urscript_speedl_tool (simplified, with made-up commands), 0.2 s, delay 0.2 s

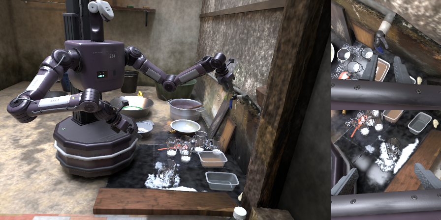R -135 501 982, 52 71 47, 67 0 -74, 110. L 407 342 1310, 50 82 28, 49 0 -87, 31. Camera 895, 2 36 93, 100 -6 0

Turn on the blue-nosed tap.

right: speedl(in_tool([0.000, 0.000, 0.000, 0.00, 0.00, 0.00]), a=5)
right: rq_move(0)
left: speedl(in_tool([0.018, 0.000, 0.071, 0.01, 0.12, 0.01]), a=5)
left: rq_move(184)
